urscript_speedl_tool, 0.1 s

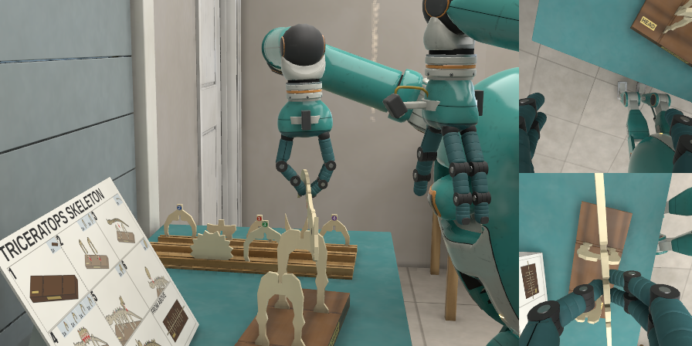R 80 235 1139, 4 100 -1, 100 -4 -1, 0, tips 0 -9 144, 12 8 146, -12 9 146. L 231 186 840, 1 100 1, -18 -1 98, 126, tips 0 75 145, 12 -74 147, -12 -74 147. Base. Camera 485, 0 18 98, 100 0 0

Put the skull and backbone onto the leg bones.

speedl(in_tool([-0.201, -0.051, 0.027, -0.02, -0.01, 0.72]), a=5) # right
rq_move(255) # right
set_thumb([0.000, 0.000, 0.000]) # right
set_index([0.000, 0.000, 0.000]) # right
set_middle([0.000, 0.000, 0.000]) # right
speedl(in_tool([0.000, 0.000, 0.000, 0.00, 0.00, 0.00]), a=5) # left
rq_move(0) # left
set_thumb([0.000, 0.000, 0.000]) # left
set_index([0.000, 0.000, 0.000]) # left
set_middle([0.000, 0.000, 0.000]) # left
set_base([0.000, 0.000, 0.00])
